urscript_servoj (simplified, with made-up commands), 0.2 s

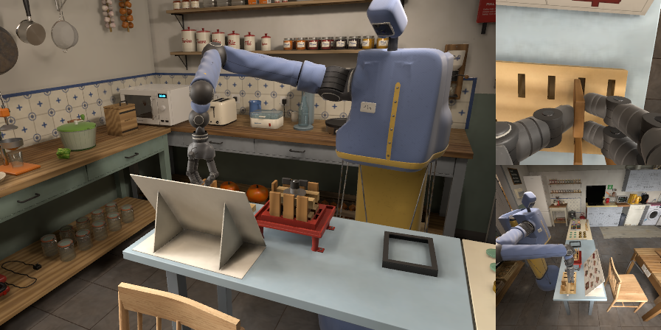R joints 124 63 -134 108 -73 10 -150, 681 -516 979, 1 0 -100, 19 -98 0, 3, tips 0 -13 176, 15 13 178, -15 13 177. Torso joints 709. Base. Camera 1665 417 1520, -76 -55 -33, -58 81 -3
servoj([2.1689, 1.0943, -2.3310, 1.8873, -1.2794, 0.1704, -2.6097])
rq_move(249)
set_thumb([0.000, -0.013, 0.176])
set_index([0.015, 0.013, 0.178])
set_middle([-0.015, 0.013, 0.177])
set_torso([0.709])
set_base([0.000, 0.000, 0.0000])

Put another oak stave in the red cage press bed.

servoj([2.2059, 1.0550, -2.3160, 1.9331, -1.2995, 0.2055, -2.5354])
rq_move(255)
set_thumb([0.000, 0.016, 0.160])
set_index([0.015, -0.009, 0.167])
set_middle([-0.015, -0.009, 0.167])
set_base([0.000, 0.000, -0.0002])
